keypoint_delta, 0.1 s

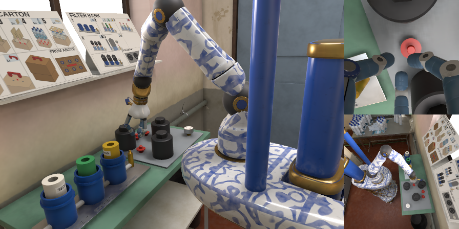R -176 431 1029, -19 97 14, 96 16 24, 20, tips 0 -19 146, 15 9 146, -15 9 146. Base. Camera 541, -2 32 95, 100 5 0

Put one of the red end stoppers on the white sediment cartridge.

R489513519523509485534502484t500499500i503502501m498501501 B500500500
